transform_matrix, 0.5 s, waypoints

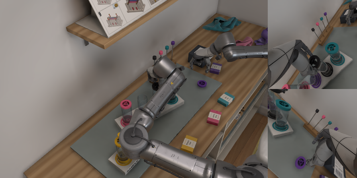R 580 -358 135, 0 0 -100, 98 18 0, 45, tips 12 9 134, 16 93 136, 7 47 80, -11 43 71. L 653 -63 194, 0 0 -100, -87 50 0, 31, tips 13 -17 134, 16 -80 135, 7 -48 68, -11 -46 60. Base. Camera 92 701 1084, 50 -52 -69, -76 -64 -6
right matrix: -0.183 0.983 0.001 0.580 0.983 0.183 0.000 -0.358 -0.001 0.001 -1.000 0.135; gripper: 0.045; thumb: 0.012 0.009 0.134; index: 0.016 0.093 0.136; middle: 0.007 0.047 0.080; ring: -0.011 0.043 0.071
left matrix: -0.497 -0.868 -0.001 0.653 -0.868 0.497 -0.003 -0.063 0.003 -0.001 -1.000 0.194; gripper: 0.031; thumb: 0.013 -0.017 0.134; index: 0.016 -0.080 0.135; middle: 0.007 -0.048 0.068; ring: -0.011 -0.046 0.060
base: 0.000 0.000 0.000

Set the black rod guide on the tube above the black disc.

right matrix: -0.183 0.983 0.001 0.580 0.983 0.183 0.000 -0.358 0.000 0.001 -1.000 0.135; index: 0.016 0.092 0.136; ring: -0.011 0.043 0.070
left matrix: -0.497 -0.868 -0.001 0.654 -0.868 0.497 -0.003 -0.063 0.003 0.000 -1.000 0.189; gripper: 0.016; thumb: 0.013 -0.034 0.131; index: 0.018 -0.064 0.132
